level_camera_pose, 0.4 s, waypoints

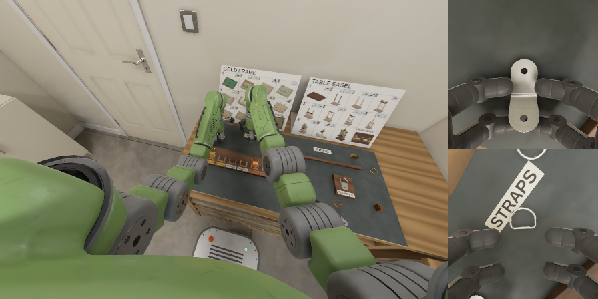R 129 632 514, 0 100 0, 41 0 -91, 37, tips 18 -26 130, 18 26 131, -18 26 131, -18 -26 131. L -37 671 531, 0 100 0, 17 0 -98, 18, tips 18 17 131, 18 -17 131, -18 -10 128, -18 9 128. Base. Camera 1505, 0 83 56, 100 0 0
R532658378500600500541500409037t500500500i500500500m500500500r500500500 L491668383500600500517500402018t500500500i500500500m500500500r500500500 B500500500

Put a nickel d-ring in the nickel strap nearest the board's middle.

R532668378500600500542500409037t500500501i500500501 L491668383500600500517500402003t500494497i500508496
